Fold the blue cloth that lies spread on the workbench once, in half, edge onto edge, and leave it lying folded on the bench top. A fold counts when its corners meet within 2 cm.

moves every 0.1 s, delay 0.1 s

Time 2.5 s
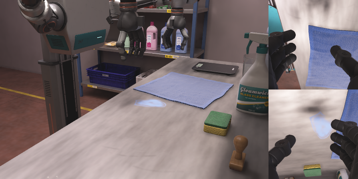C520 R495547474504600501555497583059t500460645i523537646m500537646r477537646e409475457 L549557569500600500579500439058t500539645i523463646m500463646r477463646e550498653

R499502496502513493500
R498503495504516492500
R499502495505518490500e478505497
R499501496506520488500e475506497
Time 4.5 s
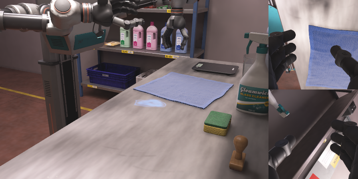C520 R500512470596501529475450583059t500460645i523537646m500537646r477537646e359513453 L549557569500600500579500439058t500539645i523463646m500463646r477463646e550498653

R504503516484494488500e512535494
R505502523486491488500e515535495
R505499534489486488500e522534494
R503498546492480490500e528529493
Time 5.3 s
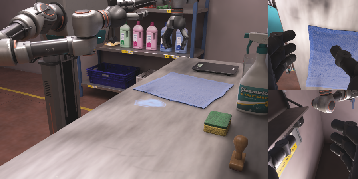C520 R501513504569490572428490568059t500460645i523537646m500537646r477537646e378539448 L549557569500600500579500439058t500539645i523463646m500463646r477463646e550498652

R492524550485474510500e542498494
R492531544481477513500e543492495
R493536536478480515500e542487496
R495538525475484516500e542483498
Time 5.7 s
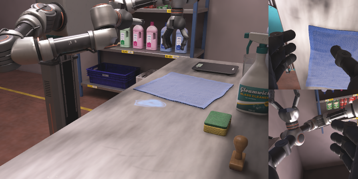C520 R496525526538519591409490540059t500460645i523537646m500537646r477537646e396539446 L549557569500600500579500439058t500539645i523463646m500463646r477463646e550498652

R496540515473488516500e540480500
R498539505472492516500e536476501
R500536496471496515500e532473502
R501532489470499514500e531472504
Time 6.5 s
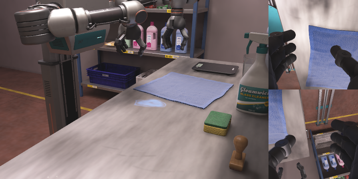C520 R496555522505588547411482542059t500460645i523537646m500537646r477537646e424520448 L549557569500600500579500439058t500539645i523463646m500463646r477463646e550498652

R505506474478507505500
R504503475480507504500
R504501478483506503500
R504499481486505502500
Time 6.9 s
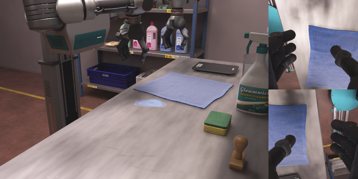C520 R498558510501599516417492555059t500460645i523537646m500537646r477537646e430510451 L549557569500600500579500439058t500539645i523463646m500463646r477463646e550498652

R503498485488504502500
R502498490491504501500e505489504
R501498494495502500500e502490503
Re500496501
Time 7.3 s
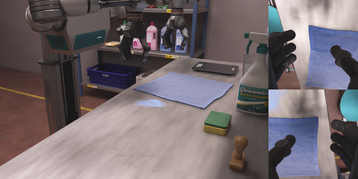C520 R499557504500600501421500561059t500460645i523537646m500537646r477537646e433504453 L549557569500600500579500439058t500539645i523463646m500463646r477463646e550498652

hold
hold
hold
R502507502t500505500i500496500m500496500r500496500 L500507499t500496500i500504500m500504500r500504500
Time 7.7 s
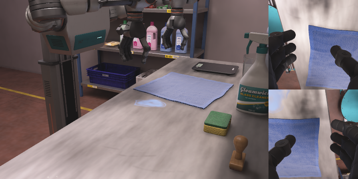C520 R499557504500600500421500561059t500460645i523537646m500537646r477537646e433503453 L549557569500600500579500439058t500539645i523463646m500463646r477463646e550498652

R504515504t500510500i500490500m500490500r500490500 L499515497t500490500i500510500m500510500r500510500
R507526506t500512500i500488500m500488500r500488500 L499527494t500488500i500512500m500512500r500512500
R509535507500501500500t500503499i500499500m500499500r500499500 L499536492t500494499i500503500m500503500r500503500
R508541507t500511497i500495499m500495499r500495499 L499540493t500499500i500501500m500501500r500501500
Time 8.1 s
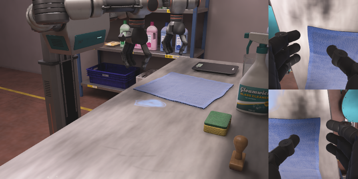C520 R501566506500600500421500561042t500469645i523528646m500528646r477528646e436506454 L548566568500600500579500439041t500531645i523472647m500472647r477472647e550501651

R507541506t500504500i500497500m500497500r500497500 L499541495t500499500i500501500m500501500r500501500
R504537504t500507499 L498537497t500491498i500506499m500506499r500506499
R502531503t500499502i500500501m500500501r500500501 L499531498t500498500i500502500m500502500r500502500
R501522501t500503500i500499500m500499500r500499500 L500522499t500496500i500502500m500502500r500502500
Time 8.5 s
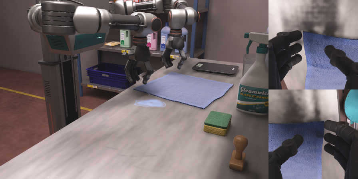C520 R504583508500600500421500561034t500474644i523526646m500526646r477526646e440515455 L548583566500600500579500439035t500527644i523474646m500474646r477474646e552509647

R501514500t500509498i500495499m500495499r500495499 L500514499t500491498i500505499m500505499r500505499
R500509500t500499500i500499500m500499500r500499500 L499509500t500498500i500501500m500501500r500501500
R499507500e500501500 L499507500t500502501
R500505500e500498500 L500505500t500505502m500498501
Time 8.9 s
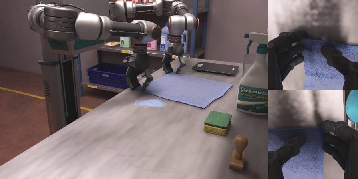C520 R504589508500600500421500561028t500478644i523524646m500523646r477524646e441518455 L548589565500600500579500439028t500522644i523477646m500477646r477477646e552513646

R500506500t500495501 L501505500t500506502m500498501e500500499
Rm500503501 L501506500t500506502
Rt500496502m500504502 L501506499501500500500t500506502
Rt500495502m500505502 Lt500507502
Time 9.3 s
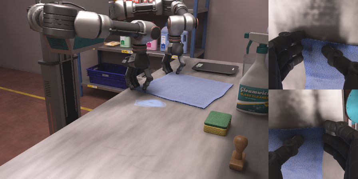C520 R504589509501600500421500561029t500475644i523525646m500522645r477525646e442517455 L548589565501600499579499439030t500523644i523476646m500475647r477476646e552513646

Rm500506502 Lt500508502
Rt500499501i500498500m500501502r500498500 Lt500502501i500502500m500502500r500502500
R502505498t500501500i500499500m500498500r500499500 L502504500t500499500i500501500r500501500
R502503498t500508498i500496499m500494499r500496499 L502503500t500492498i500504499m500504499r500504499
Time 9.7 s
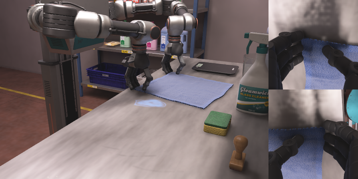C520 R504589509501600500421501561032t500475644i523524646m500525647r477524646e441517455 L547589565501600500579499439030t500524644i523476646m500476647r477476646e552513646

Rt500514496i500493498m500491498r500493498 Lt500487496i500506498m500507498r500506498
Rt500514496i500492498m500491498r500492498 Lt500486496i500507498m500507498r500507498
Rt500511497i500493499r500493499 Lt500489497i500506499m500506499r500506499
Rt500508498i500494499m500494499r500494499 Lt500492498i500505499m500505499r500505499
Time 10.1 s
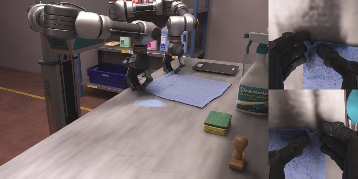C520 R504589508500600500421500561012t500487641i523517645m500517645r477517645e442517455 L548589565501600500579499439012t500513641i523482644m500483645r477482644e552513646

Rt500506499i500495499m500495499r500495499 Li500504500m500505500r500504500
Rt500505499i500496499m500495499r500496499 Lt500495500i500504500m500504500r500504500
Ri500496500m500496500r500496500 Lt500496500i500504500m500504500r500504500
Rt500504499m500495499r500496500 Lt500495499i500504500m500505499r500504500
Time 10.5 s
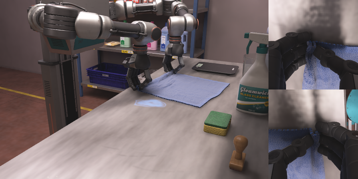C520 R504589508500600500421500561003t500492640i523512644m500513644r477512644e442517455 L548589565500600500579500439004t500508640i523487644m500486645r477487644e552513646

Rt500505499i500497500 Lt500495499i500504500m500506499r500504500
Ri500497500m500494499r500497500 Lt500494498r500504499
Rt500506498 Lt500494498i500503499m500507498
Rt500506498i500497500m500493499r500497500 Lt500493497m500508498r500503499
Rt500507497m500492498r500497499 L501501500
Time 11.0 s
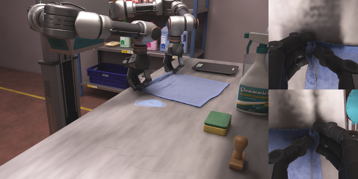C520 R504589508500600500421500561002t500493641i523508644m500513645r477509644e442517455 L548589565500600500579500439003t500507641i523492644m500486645r477491644e552513646

R501499498r500497499 L502498498499500499500
R504494496499500498500t500508497i500498499m500492498r500497499 L504494496498500498500i500501500r500503499
R510485492497500496500 L509485493497500496500
R515476488495500494500 L515476489496500495500i500501500
R521471483494500493500t500508496m500491497r500497499 L522472483495500493500t500493497i500501500
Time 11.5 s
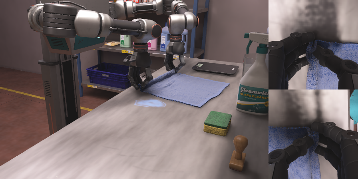C520 R507585506504600497421505561002t500493642i523506644m500513646r477507644e441514455 L551584563505600497579494439002t500507641i523493644m500486646r477492644e552510646

R527471479493500492500i500499500 L527471478493500492500m500509498r500502500
R531475475493500491500 L531475475493499491500i500501500
R533480473493500491500 L534479473493500491500t500492497r500503500
R535485472493500492500t500509496i500499500m500490497 L535485472493500491500i500502500m500509497r500503499
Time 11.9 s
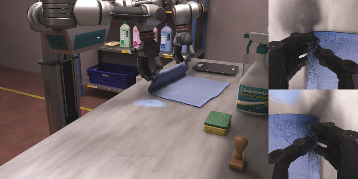C520 R518574498515598489422518560002t500493642i523505644m500513646r477506644e442509456 L562574555515598489578482440002t500507642i523493644m500487646r477492644e551506643

R535489473493500492500 L534490473493500492500t500491496r500503499
R528494478494500493500 L528495479495500493500i500502500m500510497r500504499
R519498485496500495500i500499500 L519498485496500495500t500491496
R509500493498500497500 L509500493
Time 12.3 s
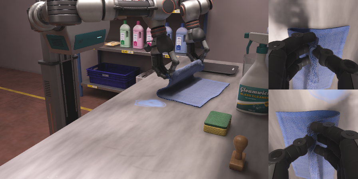C520 R532569486525595480425532558002t500493642i523505644m500513646r477506644e445507458 L576569544525595481575468442002t500507642i523495644m500487647r477493645e550506637

L503500498t500490496i500501500
Ri500499500r500497500 Lt500490495i500502499m500511496e499496500
Rm500490497 Lr500504498
L500500500500500499500t500490495
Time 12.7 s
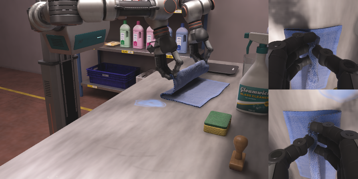C520 R535569485527594479426535557002t500493642i523504644m500513646r477506644e445508458 L579569542528594479574465443002t500506643i523496644m500487647r477493645e550506636

Rt500510496i500499500m500489497r500497499 Li500501500
Lr500504499
Ri500498499
Rt500511495r500496498
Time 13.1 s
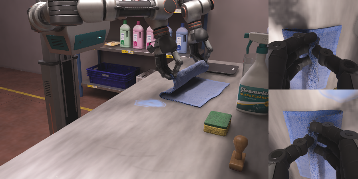C520 R535569485528594479426535557002t500493643i523504644m500513647r477505645e445508458 L579569542528594479574465443002t500506643i523497644m500487647r477494645e550505636

Rm500488496
hold
R501503499 L501503500
R503509497 L502509498500500501500
R506516494501500501500 L505516496
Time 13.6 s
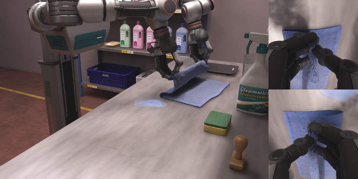C520 R535570484528594479426535557002t500493643i523503643m500513647r477505644e446508458 L579569542528594479574465443002t500506643i523497644m500487647r477494645e550505636

R510523491e505508502 L508523493501500501500
R513525487501500501500 L512525490502499502500
R517523484501500502500 L515524487
R519519483502500502500 L517518486501500501500
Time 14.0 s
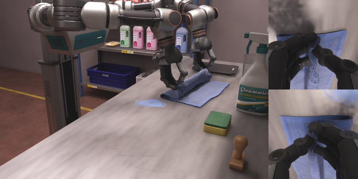C520 R540579480525595480425532558002t500493643i523503643m500513647r477505644e448512460 L583579538526595481575468443002t500506643i523497644m500487647r477494645e549511630

R520512483 L519512485501500501500
R517506485501500500500 L517507486
R512502489 L512503491500500500500
R507501494500500500500 L507500495500500500500
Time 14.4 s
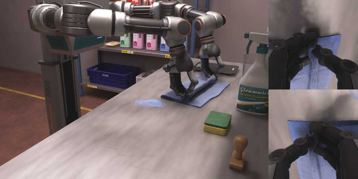C520 R548584474523596482425529559002t500493643i523503643m500513647r477505644e454517463 L590584532524595482576470442002t500506643i523497644m500487647r477494645e547518620

hold
L501499500
hold
hold
Rt500509495i500500501m500489496r500498499 Lt500491496i500499500m500510497r500502499
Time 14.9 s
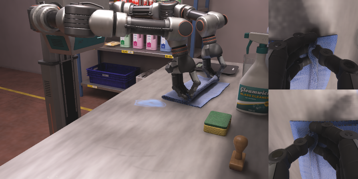C520 R549584473523596482425529559002t500493643i523503643m500513647r477505644e455518464 L591584531524595482576470442002t500506643i523497644m500487647r477494645e546518618

Rt500500499i500507502m500497498r500505501 Lt500501499i500493502m500503498r500495500
Rt500488501i500516503m500506499r500514502 Lt500513501i500485502m500494499r500487501
Rt500483502i500517502m500510499r500516502 Lt500517502i500483502m500491499r500485501
Rt500482502i500514501m500511500r500514501 Lt500518502m500490500r500487501
Rt500490501m500506500r500507500 Lt500511502i500493501m500494501r500493501
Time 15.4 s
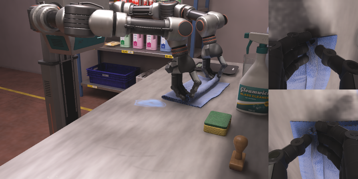C520 R549584473524596482425530559013t500486644i523515646m500517646r477516646e455518464 L592584531524595482576470442014t500515643i523485646m500483646r477484646e546518618

Lt500505501
Lt500501500
hold
Li500499500m500501500
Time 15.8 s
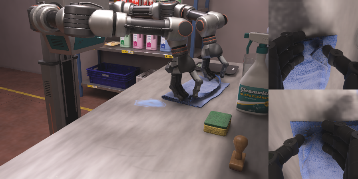C520 R549584473524596482425530559029t500476645i523522646m500523646r477523646e455517464 L592584531524595482576470442030t500525645i523478646m500477647r477477647e546518618

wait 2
R501500499 L501500499
R502500498 L502500498
R505500496 L505500496
R510500492498500498500 L510500493498500498500
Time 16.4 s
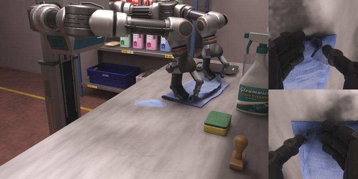C520 R549584472524596482425529559029t500476645i523523646m500523646r477523646e455518464 L592584531524595482576470442029t500524645i523477646m500478647r477477647e546519617

R514500489496500496500 L514500490497500496500
R516499487495500494500 L516500487496500494500
R516497487495500494500 L516497487495500494500
R513494489496500495500 L514493489495500494500
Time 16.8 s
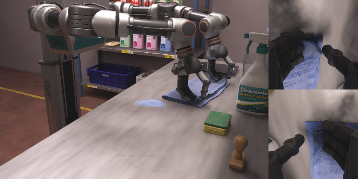C520 R557583466530592476427538557029t500476645i523523646m500523646r477523646e458518466 L599583525530592477574462444029t500524645i523477646m500478647r477477647e543521612

R508488494497500496500 L508488493497500495500
R501479500498500497500 L501480500498500497500
R494471505t500495500i500505500m500505500r500505500 L494472505499500499500t500505500i500495500m500495500r500495500
R488465509501500501500t500489500i500511500m500511500r500511500 L488465509500500501500t500511500i500489500m500489500r500490500
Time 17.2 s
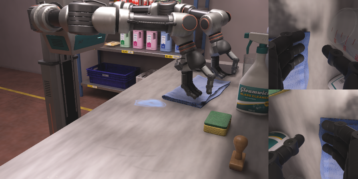C520 R558577465534590474429543555029t500476645i523523646m500523646r477523646e458516466 L601577524535590474572457445029t500524645i523477646m500478647r477477647e544518613

R486463511502500502500t500484500i500516500m500516500r500516500 L486462511502500502500t500516500i500484500m500484500r500485500
R487464510502500503500t500485500i500514500m500514500r500514500 L487464510503500503500t500515500i500486500m500485500r500486500
R489469508502500503500 L489469509502500504500
R493476506502500503500 L492475506502500503500
